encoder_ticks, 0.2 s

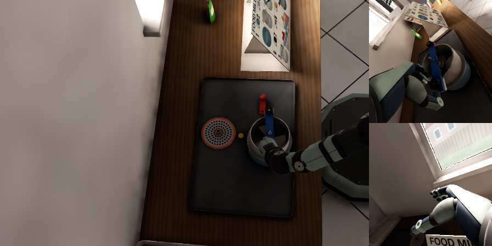R joints 149 21 -7 111 -58 12 25, 553 -106 1155, 13 97 -20, 99 -12 8, 81, tips 13 -10 103, 18 89 104, 3 90 105, -11 90 102. L joints 147 42 -14 95 -16 -43 -89, 469 365 928, -1 0 -100, -46 89 0, 25, tips 13 -14 91, 13 -65 92, 6 -37 62, -8 -34 55. Torso joints 697. Base. Camera 494 952 2463, 16 -40 -90, -99 -11 -13
3740,2283,1967,3313,1388,2185,2331,81,13,-10,103,18,89,104,3,90,105,-11,90,102,3718,2529,1887,3133,1863,1560,1038,25,13,-14,91,13,-65,92,6,-37,62,-8,-34,55,697,0,0,2048

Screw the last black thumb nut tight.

3740,2282,1967,3311,1389,2185,2332,81,13,-10,103,18,89,104,3,90,105,-11,90,102,3824,2535,1852,3285,1962,1828,1237,24,13,-13,91,13,-64,92,6,-37,63,-8,-34,56,697,0,0,2048
